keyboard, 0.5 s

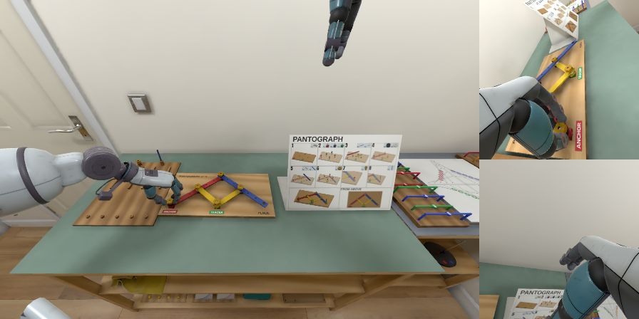R 208 42 433, 0 100 0, 45 0 89, 119, tips 21 -14 152, 30 130 154, 6 130 155. L -275 512 379, 0 100 2, -89 1 -45, 16, tips 22 -41 152, 34 -78 154, 9 -77 153. Base. Camera 570, 0 63 77, 100 0 0

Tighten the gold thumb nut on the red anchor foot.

L> d1 w1 e26 j1 x16 thumb 1 -8 -3 index -1 4 -1 middle 0 3 -2
